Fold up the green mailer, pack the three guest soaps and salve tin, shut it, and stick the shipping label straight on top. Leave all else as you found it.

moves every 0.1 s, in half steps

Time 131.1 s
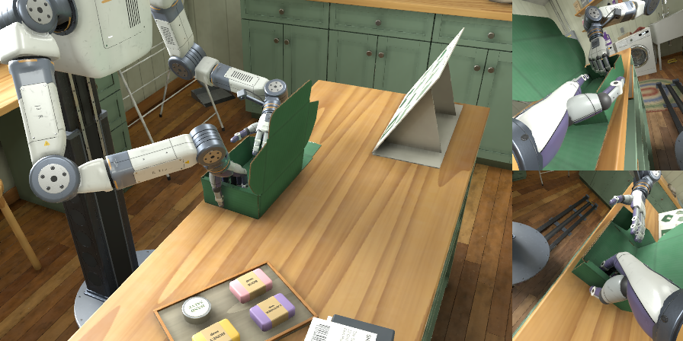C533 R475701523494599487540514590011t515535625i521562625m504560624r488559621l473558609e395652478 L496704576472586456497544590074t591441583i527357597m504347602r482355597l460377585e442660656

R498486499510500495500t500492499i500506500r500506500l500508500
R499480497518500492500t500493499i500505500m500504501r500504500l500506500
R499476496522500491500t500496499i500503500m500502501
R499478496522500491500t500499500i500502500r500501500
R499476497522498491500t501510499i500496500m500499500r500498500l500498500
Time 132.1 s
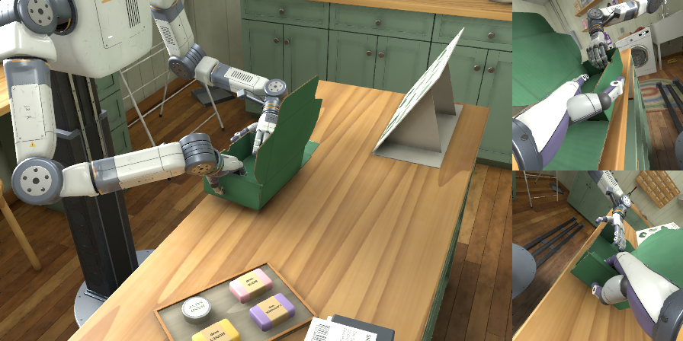C533 R475694523504599510540489591004t515543620i520562624m505562624r488563621l473565609e388651475 L496704576472586456497544590074t591441583i527357597m504347602r482355597l460377585e442660656

Rt500498501i500497499m500500501
Rt500495502i500499500
Ri500498500m500499500r500498500l500498500
Rt499497501i500499500m499500500
Rt499498501i500499500r500498500
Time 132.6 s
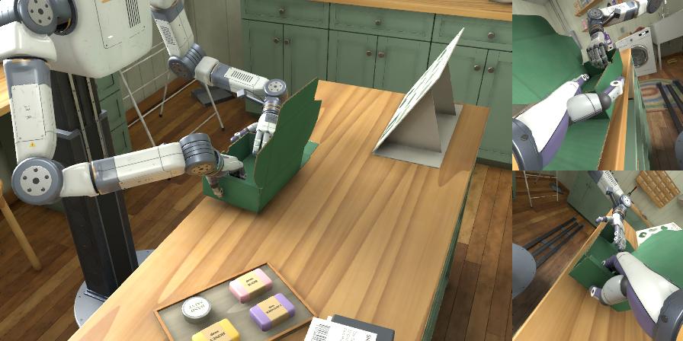C533 R475694523504599510540489591011t515536623i521562625m504562625r488560621l472561609e388651475 L496704576472586456497544590074t591441583i527357597m504347602r482355597l460377585e442660656

hold
Rr500501500
Rl500499500
hold
Rt500501500i500499500
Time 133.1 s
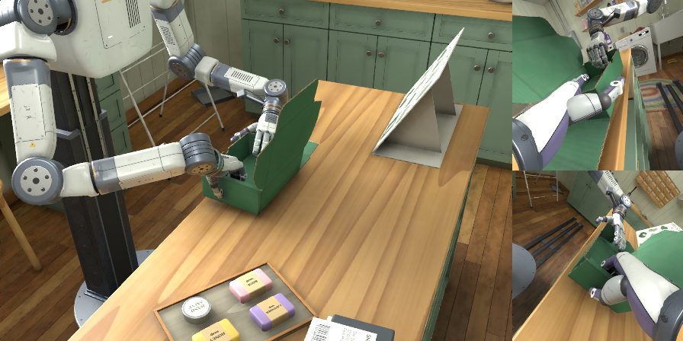C533 R475694523504599510540489591015t515533624i521563625m503562625r488561622l472560609e388651475 L496704576472586456497544590074t591441583i527357597m504347602r482355597l460377585e442660656

R503506503495502502500i500499500
R506512506490504505500t500499500i500501500m500501500l500501500
R509518510487506506500t500498500i500503500m500503500r500503500l500504500
R510518508487506506500t500496500i500505500m500505500r500505500l500506500
R508518507487506506500t500494499i500506500m500506500r500508500l500509500
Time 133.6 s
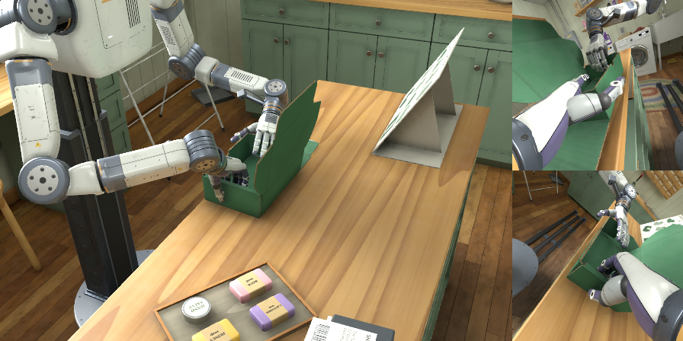C533 R477697524501600503543497590023t515528625i521567626m503566625r488564622l472563609e391652477 L496704576472586457497544590074t591441583i527357597m504347602r482355597l460377585e442660656

R508518507485506507500t500495499i500505500m500506501l500508500
R507520505483506507500t501496499i500502500m501504501
R503520503482504508500t501499500m501503501
R500514500487502506500t500501500m501501500
Rt500503500i500498500m500499500r500496500l500496500
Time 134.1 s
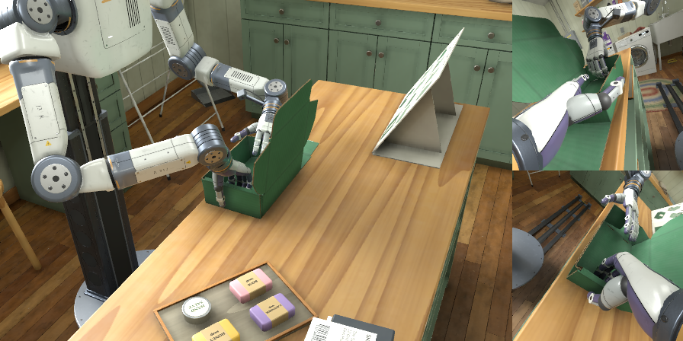C533 R477701524495599490546511588033t515523624i521571626m504572626r487570622l472571609e395653479 L496704576472586456497544590074t591441583i527357597m504347602r482355597l460377585e442660656

R501502498t500508499i500495499m500497499
Rr500496500
Rt501508498i500495499m500497499r500498499l500498500
Rt501508498i500495499m500497499r500498499
Rt500508498i500495499r500498499
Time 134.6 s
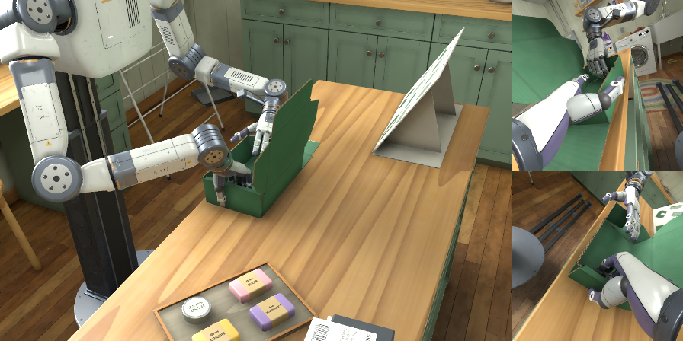C533 R477701524494599490546512588023t516530623i521567625m504568624r487566621l472566609e395653479 L496704576472586456497544590074t591441583i527357597m504347602r482355597l460377585e442660656

R500500500i500495499m500498500l500499500
Rt500507499i500494499m500498500
R498502499t500508498i500493498m500497500l501498500
R499502497t501509498i500493499m500497500
R497500497503500499500t501509497i499492498m500497499l500498500
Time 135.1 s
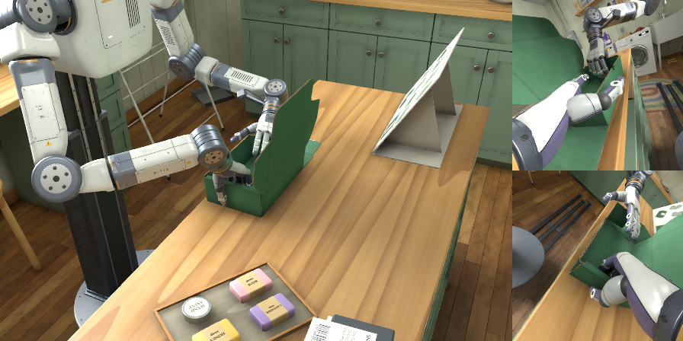C533 R477702524495599490546512588015t515535623i521564625m504565624r487565621l472565609e395653479 L496704576472586456497544590074t591441583i527357597m504347602r482355597l460377585e442660656

R498498495508500496500t501509497i499492498m500497499l500498500
R496498494513498494500t501509497i499491497m500496499r500499500l500498500
R496498492518498492500t501509497i500491497
R496498492520500490500t501509497i500491497m500497499l500499500
R497498490521502488500t501509497i500490497m500497499r500499500l500499500
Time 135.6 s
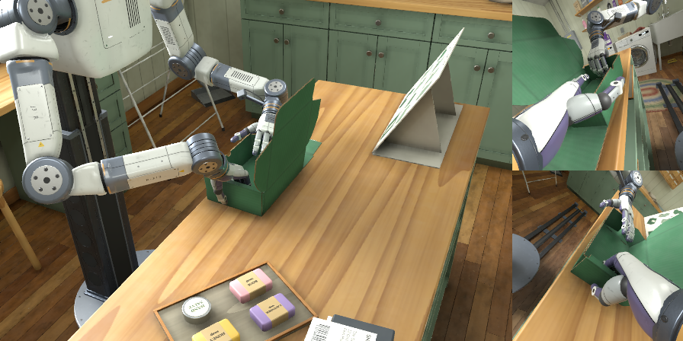C533 R477701523499600499546502589006t516540621i521561624m504561624r487564621l473562609e391653478 L496704576472586456497544590074t591441583i527357597m504347602r482355597l460377585e442660656

R494500492521500488500t501510497i500489497m500496499
R496498494519500490500t501510497i499488496m500495499r500499500l500499500
R499498497515500493500t501512496i499487495m500494498r500499500l500498500
Rt501514495i499486495m500494498r500498500l501499500
Rt502515494m500493497l501498500
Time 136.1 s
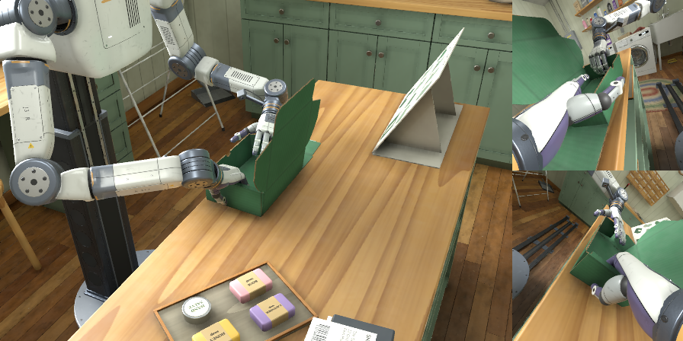C533 R476701522507599514546484588004t515541621i521560625m504560624r487562621l472562609e386653477 L496704576472586456497544590074t591441583i527357597m504347602r482355597l460377585e442660656

R500500500t502516493i500485494r500498500
Rt502518493i499484494m501492497r500498500
Rt502519492i499486494r500497499l500497499
Rt502517493i499487495
Rt501511496i500489496m500494497r500498500
Rt500507498i500492497m500495497r501500500l501499500
